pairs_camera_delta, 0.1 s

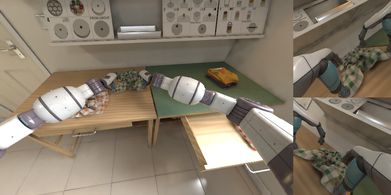R -42 -131 824, -22 31 92, -39 -90 21, 90, tips 21 4 153, 30 114 155, 6 114 155. L -242 -109 803, 9 27 96, -15 96 -26, 88, tips 21 -6 154, 30 -114 155, 6 -114 155. Base. Head -9 46. Camera 1323, 0 -70 -71

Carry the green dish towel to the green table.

R: position x=+7 y=+16 z=+2 rotation rx=+0.3 ry=+0.0 rz=+0.0 grip=+21 thumb thumb_x=-1 thumb_y=-21 thumb_z=-4 index index_x=+0 index_y=+0 index_z=+0 middle middle_x=+0 middle_y=+0 middle_z=+0 | L: position x=-4 y=+18 z=+2 rotation rx=+0.2 ry=+0.0 rz=-0.1 grip=+22 thumb thumb_x=+1 thumb_y=+22 thumb_z=-4 index index_x=+0 index_y=+0 index_z=+0 | base forward=+0 left=+0 turn_left=+0.0 | head pan=-0.1 tilt=+0.0
